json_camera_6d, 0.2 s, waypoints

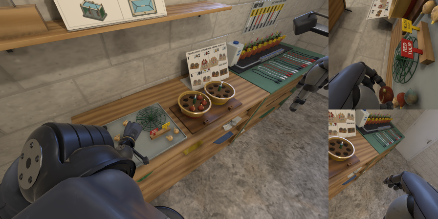R 363 -38 355, 0 68 73, 68 -54 49, 96, tips 15 -12 123, 21 106 124, 4 106 125, -13 107 122, -28 104 102. L -166 116 707, -39 12 91, -49 81 -31, 18, tips 15 -24 124, 15 -70 125, 7 -45 63, -10 -42 57, -22 -41 51. Base. Head 43 47. Camera 698, 0 -68 -73
{"right": {"position": [0.363, -0.038, 0.355], "rotation": [-0.730, -0.502, 0.464, 0.684, -0.536, 0.495], "gripper": 0.096, "thumb": [0.015, -0.012, 0.123], "index": [0.021, 0.106, 0.124], "middle": [0.004, 0.106, 0.125], "ring": [-0.013, 0.107, 0.122], "little": [-0.028, 0.104, 0.102]}, "left": {"position": [-0.166, 0.116, 0.707], "rotation": [0.782, 0.568, 0.257, -0.488, 0.814, -0.314], "gripper": 0.018, "thumb": [0.015, -0.024, 0.124], "index": [0.015, -0.070, 0.125], "middle": [0.007, -0.045, 0.063], "ring": [-0.010, -0.042, 0.057], "little": [-0.022, -0.041, 0.051]}, "base": [0.000, 0.000, 0.000], "head": [0.753, 0.826]}

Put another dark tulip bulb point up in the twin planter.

{"right": {"position": [0.363, -0.038, 0.356], "rotation": [-0.730, -0.502, 0.464, 0.684, -0.536, 0.495], "gripper": 0.096, "thumb": [0.015, -0.012, 0.123], "index": [0.021, 0.106, 0.124], "middle": [0.004, 0.106, 0.125], "ring": [-0.013, 0.107, 0.122], "little": [-0.028, 0.104, 0.102]}, "left": {"position": [-0.126, 0.072, 0.727], "rotation": [0.857, 0.509, 0.087, -0.483, 0.849, -0.213], "gripper": 0.003, "thumb": [0.015, -0.035, 0.122], "index": [0.016, -0.059, 0.123], "middle": [0.007, -0.045, 0.063], "ring": [-0.010, -0.043, 0.056], "little": [-0.022, -0.042, 0.050]}, "base": [0.000, 0.000, 0.000], "head": [0.753, 0.826]}
